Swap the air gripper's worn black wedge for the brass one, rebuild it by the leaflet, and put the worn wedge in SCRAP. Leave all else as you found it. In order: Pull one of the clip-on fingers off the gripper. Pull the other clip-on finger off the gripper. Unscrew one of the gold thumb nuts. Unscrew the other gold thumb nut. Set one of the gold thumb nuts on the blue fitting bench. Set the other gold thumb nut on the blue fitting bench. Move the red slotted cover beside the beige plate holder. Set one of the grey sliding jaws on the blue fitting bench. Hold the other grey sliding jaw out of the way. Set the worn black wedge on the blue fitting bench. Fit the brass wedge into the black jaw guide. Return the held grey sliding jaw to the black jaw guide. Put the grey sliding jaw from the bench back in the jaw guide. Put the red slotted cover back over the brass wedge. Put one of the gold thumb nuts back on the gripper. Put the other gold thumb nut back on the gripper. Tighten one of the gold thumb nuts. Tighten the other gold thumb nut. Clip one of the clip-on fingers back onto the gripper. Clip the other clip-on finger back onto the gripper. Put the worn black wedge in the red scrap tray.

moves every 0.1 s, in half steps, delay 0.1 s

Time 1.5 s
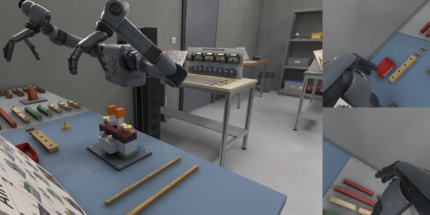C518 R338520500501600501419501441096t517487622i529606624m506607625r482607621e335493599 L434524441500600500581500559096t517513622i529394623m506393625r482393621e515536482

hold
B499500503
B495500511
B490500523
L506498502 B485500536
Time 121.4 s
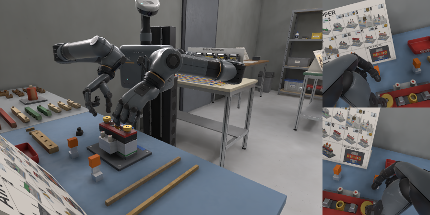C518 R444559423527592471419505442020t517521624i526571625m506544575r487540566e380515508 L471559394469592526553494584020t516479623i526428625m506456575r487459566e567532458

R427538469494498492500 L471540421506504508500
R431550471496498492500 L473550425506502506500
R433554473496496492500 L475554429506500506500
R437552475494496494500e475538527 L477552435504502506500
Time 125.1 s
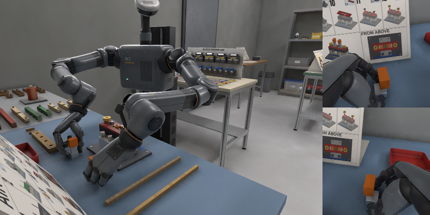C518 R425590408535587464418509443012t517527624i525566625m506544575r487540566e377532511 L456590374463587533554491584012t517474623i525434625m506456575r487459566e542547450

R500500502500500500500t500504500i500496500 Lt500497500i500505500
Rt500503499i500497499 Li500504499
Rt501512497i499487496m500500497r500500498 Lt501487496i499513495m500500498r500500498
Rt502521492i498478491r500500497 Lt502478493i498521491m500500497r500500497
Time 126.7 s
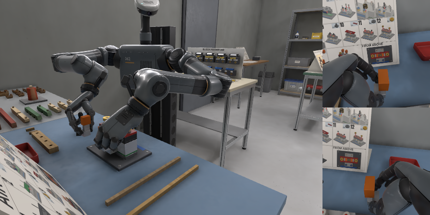C518 R439568413534587463417510446007t514530623i525563624m506544564r487542557e380523508 L461568388462587532550490586007t514470623i525438625m506456565r487458557e559538454

R547440520 L518440549
R537458515500502500500 L514458537504498498500
R524476509 L509476528
R522488509500502498500 L509488526502498500500
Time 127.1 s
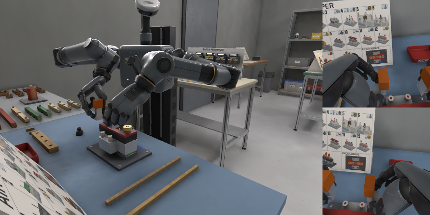C518 R447558417533587463415510448007t515530623i525563624m506545564r486542556e384518505 L464558397462587532548489587008t515471623i525438625m506455563r486457556e566533457

R537498515 L514498539502498500500
R549504520500504500500t508524491i498476489 L520504553502496498500
R541512518 L518512543
R524518511 L509518526
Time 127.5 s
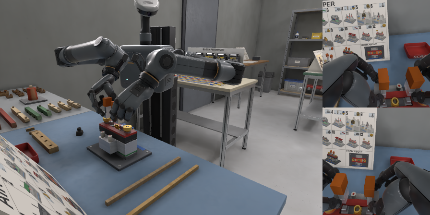C518 R455559420533586462414510450007t516530623i525563624m506545564r486542556e388518502 L468559406462587532545488588008t515471623i525438625m506455563r486457556e573530463

R508516504 L500514510
R500506500502500498500
hold
R502498502500500500500
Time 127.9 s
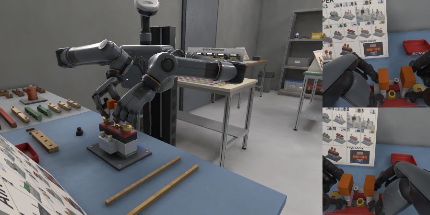C518 R456561420533587463414511450008t516530623i525563624m506545564r486542556e389518502 L468561408462587532546487588008t515471623i525438625m506455563r486457556e574530463

hold
R500500500
R498502498500496500500 L500502500500500502500
R498506498498488498500 L502506498502500504500
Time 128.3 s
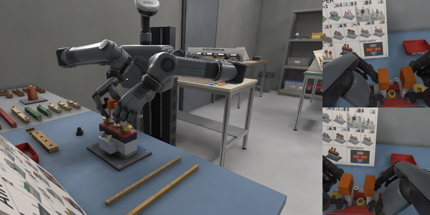C518 R456561420533587463415511449008t516530623i525563624m506545564r486542556e389519502 L468561408462587532546488588008t515471623i525438625m506455563r486457556e574530464

R498510500498488498500 L502508498504500504500t508476492
R496510500 L500508500
R498510500 L498510500
R500508502 L500510500
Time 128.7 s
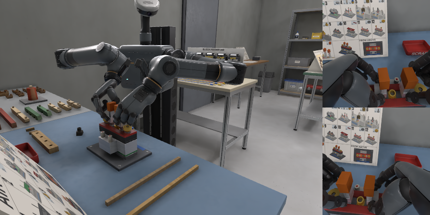C518 R456563420536586464418511444008t517530623i525563624m506545564r486542556e387520503 L468563407460585534546487588008t517471623i525438625m506455563r486457556e574531464

R500510502 L500508500
R500508500 L500512502
R500500500 L500500500
hold
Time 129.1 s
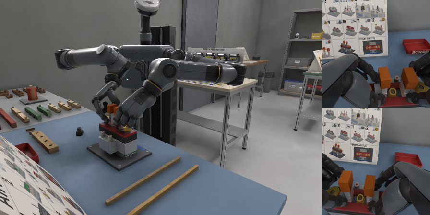C518 R456565420536586464418511444008t517530623i525563624m506545564r486542556e387521503 L468564407460585534546486588008t518471623i525438625m506455563r486457556e574531464

hold
hold
hold
hold
